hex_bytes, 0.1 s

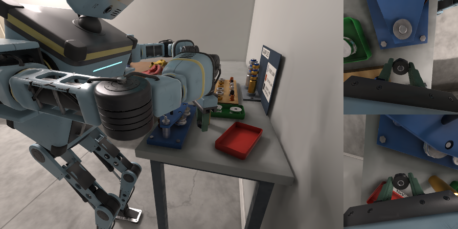R 98 311 534, 0 100 1, -23 -1 97, 38. L 82 314 858, -1 100 0, -79 -1 62, 38. Base. Camera 374, -2 45 89, 100 4 0

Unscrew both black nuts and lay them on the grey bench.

7EE7F989C7F97FB878BF87DD81089D7FE807827BF1800800800
